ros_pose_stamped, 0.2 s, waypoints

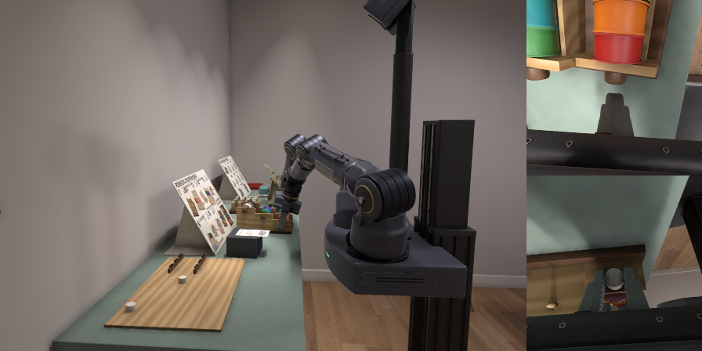R 316 -567 49, 6 71 -70, -100 9 0, 23. L 331 -384 46, 29 -3 -96, -95 10 -29, 0. Base. Camera 283 1052 444, 8 -99 -13, -100 -8 0
right_pose: {position: {x: 0.3164, y: -0.5671, z: 0.0486}, orientation: {x: -0.622, y: 0.682, z: 0.260, w: 0.284}}
right_gripper: {position: 0.0228}
left_pose: {position: {x: 0.3305, y: -0.3837, z: 0.0462}, orientation: {x: -0.662, y: 0.734, z: -0.111, w: 0.099}}
left_gripper: {position: 0.0000}
base: {forward: 0.0000, left: 0.0000, turn_left: 0.000}

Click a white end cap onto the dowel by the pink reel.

right_pose: {position: {x: 0.3163, y: -0.5676, z: 0.0492}, orientation: {x: -0.621, y: 0.682, z: 0.261, w: 0.284}}
right_gripper: {position: 0.0338}
left_pose: {position: {x: 0.3303, y: -0.3836, z: 0.0462}, orientation: {x: -0.662, y: 0.734, z: -0.111, w: 0.099}}
left_gripper: {position: 0.0004}
